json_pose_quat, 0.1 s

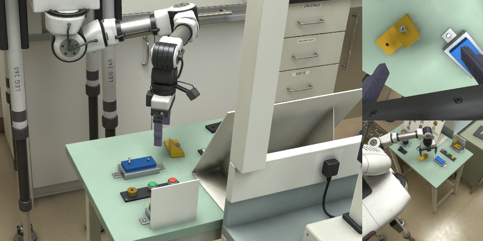R 632 183 85, 0 1 -100, 88 -48 0, 110. Camera 1990 -285 908, -82 31 -48, 33 94 5
{"arm": {"position": [0.632, 0.183, 0.085], "rotation": [0.002, -0.859, -0.512, -0.001], "gripper": 0.110}}

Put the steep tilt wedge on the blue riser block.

{"arm": {"position": [0.610, 0.213, 0.080], "rotation": [0.002, -0.770, -0.638, 0.000]}}
